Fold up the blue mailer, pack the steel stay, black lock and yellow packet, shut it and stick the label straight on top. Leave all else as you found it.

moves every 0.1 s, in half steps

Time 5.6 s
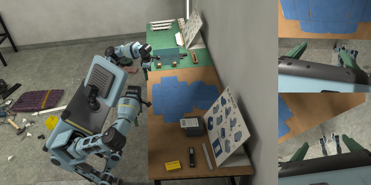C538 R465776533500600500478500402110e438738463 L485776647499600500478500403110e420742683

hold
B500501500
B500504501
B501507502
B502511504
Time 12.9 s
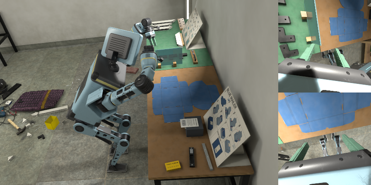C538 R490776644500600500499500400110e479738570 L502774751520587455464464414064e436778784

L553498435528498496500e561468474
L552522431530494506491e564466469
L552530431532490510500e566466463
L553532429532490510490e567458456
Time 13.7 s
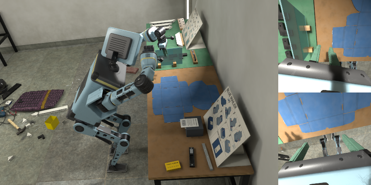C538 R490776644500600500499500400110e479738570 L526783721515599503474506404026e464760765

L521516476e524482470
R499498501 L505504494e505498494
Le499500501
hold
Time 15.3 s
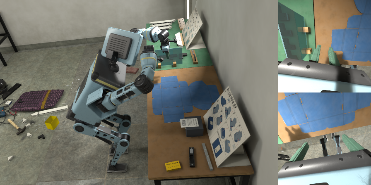C538 R490776644500600500499500400110e479737570 L529785717513599507476510403026e463746761

R533524484500500500460 L521534473497494503474
R566548468500500500460 L544566448496488507500
R583560459500500500460 L556582438495484509500
R579558461500500500460 L555578439493484507500
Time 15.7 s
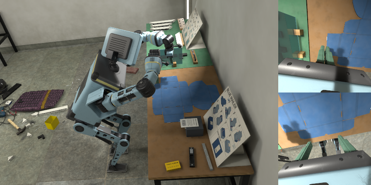C538 R502784639500600500499500400078e481744566 L537796709508600505483507402000e472750753

R575556462500500500460 L551576438493484507500
R576556461500500500460 L551578438495484506500e552530428
R579558461499500499460 L554580438495484506500
R579558461500500497466 L552572442495486506500
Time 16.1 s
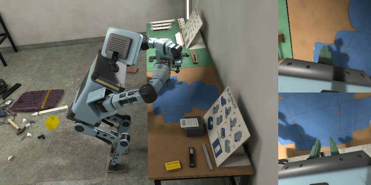C538 R518796631500600500499500400020e484753563 L548813696502600502495502400000e483758738

R577556462 L532544464496492504500
R576554461e509526502 L509514487
R575554462
R576556464
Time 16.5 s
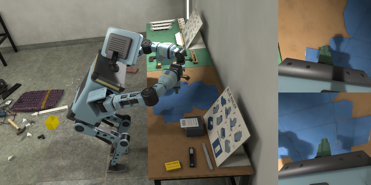C538 R535808623500600500499500400000e486760564 L552818691500600500498500400000e486762731

R577558462 L501502501
R572554465
R546532479
hold
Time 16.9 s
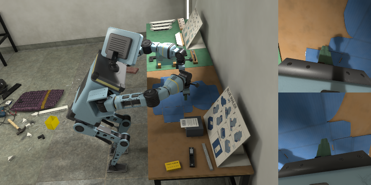C538 R549818616500600500499500400000e488767569 L552819691500600500498500400000e486762731

hold
hold
hold
hold
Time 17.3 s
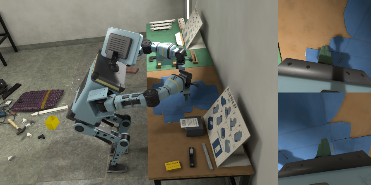C538 R550818616500600500499500400000e488767569 L552819691500600500498500400000e486762731

R500528506 L503526497
R502554510500502500500 L503552494
R503560508 L503560494500502500500
R501544501 L500544497
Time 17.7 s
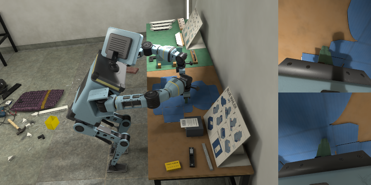C538 R550828618500600500498500400000e489771570 L553828690500600500497500400000e487766731

R499522499 L499522499
hold
hold
R499518501 L500506492
R497518503 L498500485
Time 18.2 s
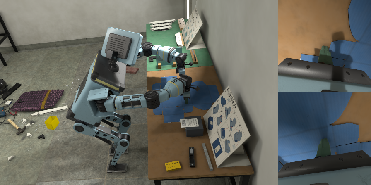C538 R550828618501600500498501400000e489772570 L552829690501600500498500400000e487767731

L499488483
L501476490e500484494
L501468487e500476492
L501466484
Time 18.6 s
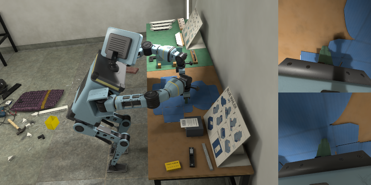C538 R550828618501600500498500400000e489771571 L552825688500600501498501400000e487765729

L502464480
L502462474
L500466470
L500472467
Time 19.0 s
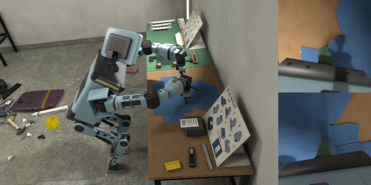C538 R550828618501600500498500400000e489771571 L552817684500600501498501400000e488761726

L501476466
L500482465
L501498460
L499512456
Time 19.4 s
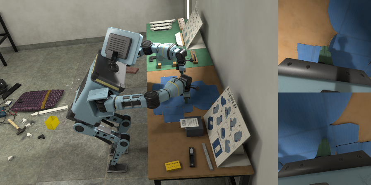C538 R550828618501600500498500400000e489772571 L552813678501600500498500400000e488759721

L500522452
R497518503 L500524452
L500536452e508512461
L501548455
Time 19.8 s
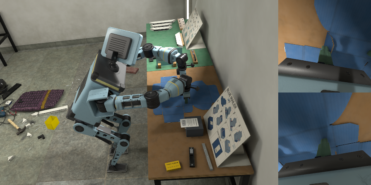C538 R550828618501600500498500400000e489771571 L552818667500600500497500400000e490762714

L501552463
R497512500 L502548474
R496488478 L502536489
R494462446 L503524497
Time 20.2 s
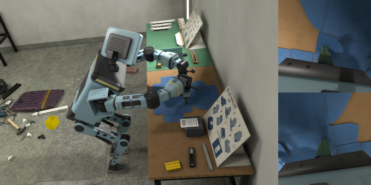C538 R550827616500600500498500400000e489771569 L552827662500600500497500400000e491767709

R499462415 L500518500
R499488400
R499508400
R500512414
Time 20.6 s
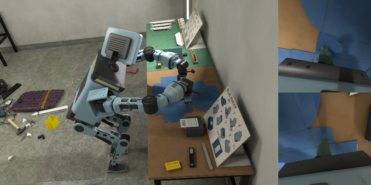C538 R549822596501600500498500400000e485769554 L552827662501600500497500400000e491767710

R500526446
R500538482
R502530507
R504510514
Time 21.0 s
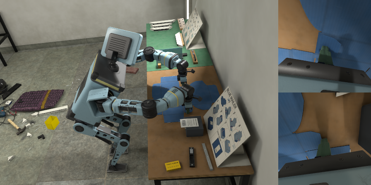C538 R549828590501600500498500400000e483772549 L552827662501600500497500400000e491767710

R502494515
R503482511
R503472506
R502468507
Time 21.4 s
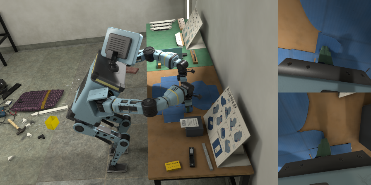C538 R549824592501600500498500400000e484770551 L552827662501600500497500400000e491767710

R502466513
R502466518
R503468524e505476521
R503470527
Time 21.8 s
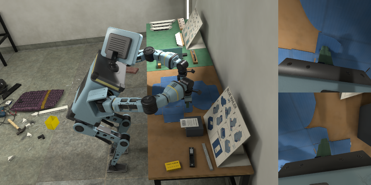C538 R549817596501600500498500400000e485766554 L552827662501600500497500400000e491767710

R503476527
R503484530
R505496534
R503508541
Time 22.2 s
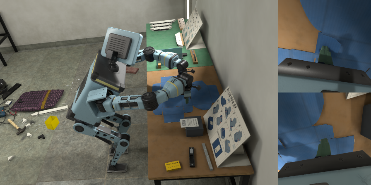C538 R549813602501600500498500400000e486764559 L552827662501600500497500400000e491767710

R504520544
R504526547
R504538547
R504548547
